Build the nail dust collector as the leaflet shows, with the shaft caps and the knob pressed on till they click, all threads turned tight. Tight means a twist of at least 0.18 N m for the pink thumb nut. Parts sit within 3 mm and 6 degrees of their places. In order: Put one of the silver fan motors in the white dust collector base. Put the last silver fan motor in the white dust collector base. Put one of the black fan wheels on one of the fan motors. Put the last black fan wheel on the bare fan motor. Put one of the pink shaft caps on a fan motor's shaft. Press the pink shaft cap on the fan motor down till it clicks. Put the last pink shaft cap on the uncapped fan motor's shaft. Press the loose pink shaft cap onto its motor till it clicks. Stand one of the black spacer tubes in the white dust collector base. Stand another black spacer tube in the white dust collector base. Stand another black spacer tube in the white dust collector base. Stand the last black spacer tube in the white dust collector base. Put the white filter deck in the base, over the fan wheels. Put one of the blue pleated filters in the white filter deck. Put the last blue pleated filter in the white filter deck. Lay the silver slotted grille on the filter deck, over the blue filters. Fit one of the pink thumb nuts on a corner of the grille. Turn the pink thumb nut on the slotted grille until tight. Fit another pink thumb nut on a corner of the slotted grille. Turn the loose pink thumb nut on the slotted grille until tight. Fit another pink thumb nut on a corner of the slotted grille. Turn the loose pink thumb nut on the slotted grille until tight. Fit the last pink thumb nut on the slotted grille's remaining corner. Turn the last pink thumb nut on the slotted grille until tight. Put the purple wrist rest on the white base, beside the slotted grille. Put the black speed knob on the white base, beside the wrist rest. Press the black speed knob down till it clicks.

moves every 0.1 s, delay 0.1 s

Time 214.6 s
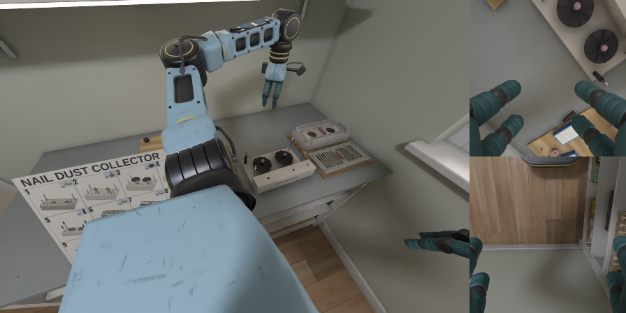C549 R586576253500600500470500595112t519434631i519566631m481566631r481434631e586532177 L534578392500600500467500406047t518531631i519468631m481469632r481531631e469536353 E572549

hold
hold
L488510499500497500500t500507500i500494500m500493500r500507500e492503499
L478523499500494500500e481499494
L466536500500488499500i500494500e471489487
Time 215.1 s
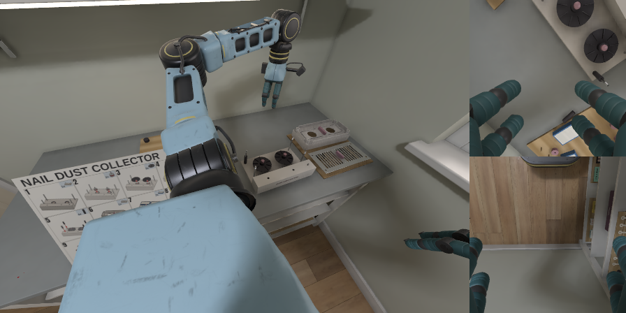C549 R586576253500600500470500595112t519434631i519566631m481566631r481434631e586532177 L533579392500600500467500406048t518532631i519468631m481468632r481532631e468536353 E572549

L457545500500482499500
L452549500499478499500
L450551500499476499500
L450552500499476499500
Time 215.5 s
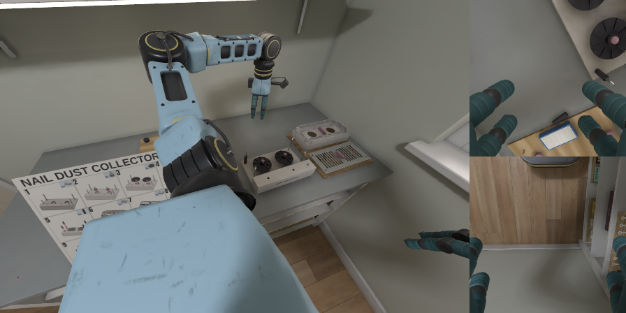C549 R586576253500600500470500595112t519434631i519566631m481566631r481434631e586532177 L522592393501600501484501401059t518538631i519462631m481462632r481538631e459531348 E572549

L451552500500476499500
L451551500500476499500
L451551500501477499500
L452550500501477499500
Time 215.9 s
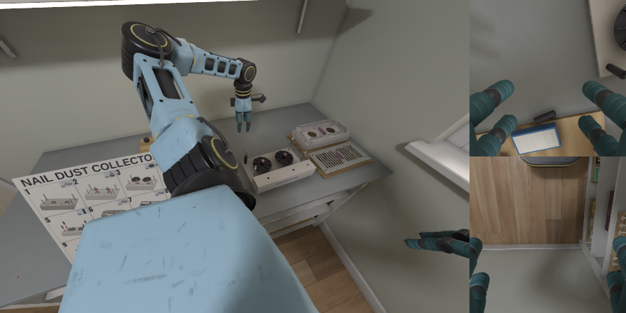C549 R586576253500600500470500595112t519434631i519566631m481566631r481434631e586532177 L506610393502600500511500401060t518538631i519462631m481462632r481538631e452528343 E572549

L454549500501478499500
L459542500501482500500
L467533500500488500500
L479520499
